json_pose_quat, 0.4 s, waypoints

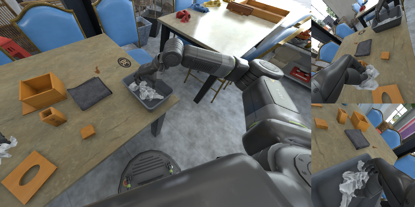R 490 -86 88, 0 0 -100, 58 82 0, 67, tips 15 5 124, 21 88 126, 4 88 126, -14 84 122, -28 90 109. L 297 363 184, 0 0 -100, -88 47 1, 0, tips 16 -40 125, 22 -53 126, 3 -48 126, -13 -47 122, -28 -49 109. Base. Camera 136 -20 500, 48 -18 -86, -27 -96 4
{"right": {"position": [0.490, -0.086, 0.088], "rotation": [0.001, 0.304, 0.953, -0.002], "gripper": 0.067, "thumb": [0.015, 0.005, 0.124], "index": [0.021, 0.088, 0.126], "middle": [0.004, 0.088, 0.126], "ring": [-0.014, 0.084, 0.122], "little": [-0.028, 0.090, 0.109]}, "left": {"position": [0.297, 0.363, 0.184], "rotation": [0.001, 0.516, -0.856, -0.003], "gripper": 0.000, "thumb": [0.016, -0.040, 0.125], "index": [0.022, -0.053, 0.126], "middle": [0.003, -0.048, 0.126], "ring": [-0.013, -0.047, 0.122], "little": [-0.028, -0.049, 0.109]}, "base": [0.000, 0.000, 0.000]}

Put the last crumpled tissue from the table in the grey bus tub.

{"right": {"position": [0.474, -0.142, 0.127], "rotation": [0.001, 0.383, 0.924, 0.000], "gripper": 0.068, "index": [0.022, 0.088, 0.126], "ring": [-0.013, 0.089, 0.122]}, "left": {"position": [0.329, 0.265, 0.211], "rotation": [-0.001, 0.456, -0.890, 0.001], "thumb": [0.020, -0.078, 0.104], "index": [0.019, -0.029, 0.115], "middle": [0.006, -0.036, 0.119], "ring": [-0.013, -0.048, 0.122], "little": [-0.028, -0.050, 0.109]}}
